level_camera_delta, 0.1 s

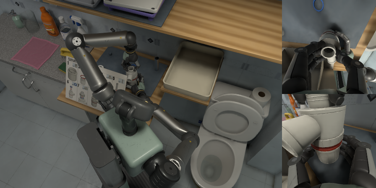R -111 1293 982, -33 21 92, 94 -1 34, 61, tips 0 -44 145, 23 38 147, 0 35 146, -23 34 146. L -116 1186 988, -4 100 -6, 91 2 -41, 35, tips 0 25 145, 23 -18 145, 0 -27 147, -23 -17 145. Base. Camera 1339, -4 83 55, 100 4 0

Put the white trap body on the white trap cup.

R500500500500500500485t500528494i500481497m500484497r500484497 L499500499500555500486t500492498i500500500m500513496r500500500 B500500500
